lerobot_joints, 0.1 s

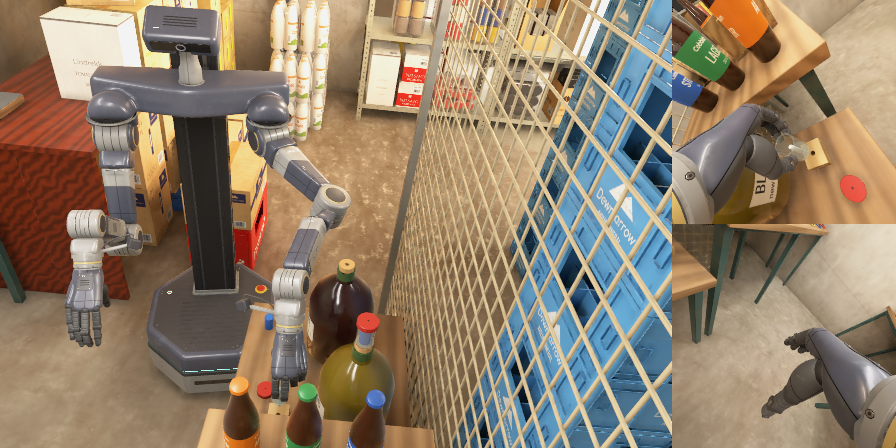R joints 0 29 1 104 0 -96 -1, 531 -198 181, 0 0 -100, 100 0 0, 96, tips 15 -12 123, 21 106 124, 4 106 125, -13 107 122, -28 104 102. L joints 28 77 -81 49 62 -52 19, 719 218 152, 0 0 -100, -100 8 0, 30, tips 16 -23 124, 24 -69 125, 5 -67 125, -9 -40 58, -21 -40 53. Torso joints 420. Base. Camera 1356 174 1111, -78 16 -61, 14 99 9
{"right_j1.pos": 0.0, "right_j2.pos": 29.4, "right_j3.pos": 0.8, "right_j4.pos": 103.8, "right_j5.pos": 0.1, "right_j6.pos": -96.1, "right_j7.pos": -0.7, "right_grip.pos": 100, "right_thumb_x.pos": 14.9, "right_thumb_y.pos": -12.0, "right_thumb_z.pos": 123.1, "right_index_x.pos": 21.1, "right_index_y.pos": 105.6, "right_index_z.pos": 124.2, "right_middle_x.pos": 3.9, "right_middle_y.pos": 106.3, "right_middle_z.pos": 125.3, "right_ring_x.pos": -12.6, "right_ring_y.pos": 106.7, "right_ring_z.pos": 121.6, "right_little_x.pos": -28.2, "right_little_y.pos": 104.3, "right_little_z.pos": 102.2, "left_j1.pos": 27.8, "left_j2.pos": 76.6, "left_j3.pos": -81.0, "left_j4.pos": 48.6, "left_j5.pos": 62.4, "left_j6.pos": -52.1, "left_j7.pos": 19.4, "left_grip.pos": 31, "left_thumb_x.pos": 15.6, "left_thumb_y.pos": -22.9, "left_thumb_z.pos": 124.0, "left_index_x.pos": 23.6, "left_index_y.pos": -68.7, "left_index_z.pos": 125.0, "left_middle_x.pos": 5.4, "left_middle_y.pos": -67.3, "left_middle_z.pos": 125.2, "left_ring_x.pos": -9.5, "left_ring_y.pos": -40.1, "left_ring_z.pos": 57.8, "left_little_x.pos": -21.2, "left_little_y.pos": -40.3, "left_little_z.pos": 52.5, "t1.pos": 420.1, "forward.pos": 0.0, "left.pos": 0.0, "turn_left.pos": 0.0}

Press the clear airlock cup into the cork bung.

{"right_j1.pos": 0.0, "right_j2.pos": 29.3, "right_j3.pos": 0.8, "right_j4.pos": 103.8, "right_j5.pos": 0.1, "right_j6.pos": -96.0, "right_j7.pos": -0.7, "right_grip.pos": 100, "right_thumb_x.pos": 14.9, "right_thumb_y.pos": -12.0, "right_thumb_z.pos": 123.1, "right_index_x.pos": 21.1, "right_index_y.pos": 105.6, "right_index_z.pos": 124.3, "right_middle_x.pos": 3.9, "right_middle_y.pos": 106.3, "right_middle_z.pos": 125.3, "right_ring_x.pos": -12.6, "right_ring_y.pos": 106.7, "right_ring_z.pos": 121.6, "right_little_x.pos": -28.2, "right_little_y.pos": 104.3, "right_little_z.pos": 102.2, "left_j1.pos": 31.8, "left_j2.pos": 80.5, "left_j3.pos": -80.3, "left_j4.pos": 55.1, "left_j5.pos": 64.0, "left_j6.pos": -57.2, "left_j7.pos": 21.3, "left_grip.pos": 16, "left_thumb_x.pos": 16.7, "left_thumb_y.pos": -44.4, "left_thumb_z.pos": 118.1, "left_index_x.pos": 22.6, "left_index_y.pos": -59.5, "left_index_z.pos": 122.7, "left_middle_x.pos": 6.1, "left_middle_y.pos": -56.9, "left_middle_z.pos": 121.6, "left_ring_x.pos": -10.5, "left_ring_y.pos": -41.1, "left_ring_z.pos": 56.4, "left_little_x.pos": -20.9, "left_little_y.pos": -40.7, "left_little_z.pos": 51.7, "t1.pos": 420.7, "forward.pos": 0.0, "left.pos": -0.1, "turn_left.pos": 0.0}
